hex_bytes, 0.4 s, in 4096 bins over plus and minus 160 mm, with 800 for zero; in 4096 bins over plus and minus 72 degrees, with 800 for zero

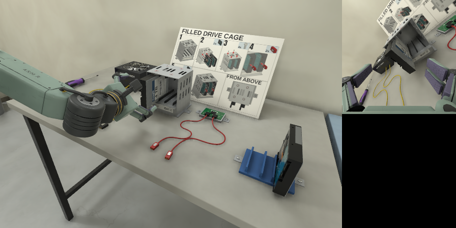R -91 259 556, 30 22 93, 61 70 -37, 120. Base. Camera 368, 2 51 86, 100 -4 0

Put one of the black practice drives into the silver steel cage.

84579F7F86D77C445D000800800800
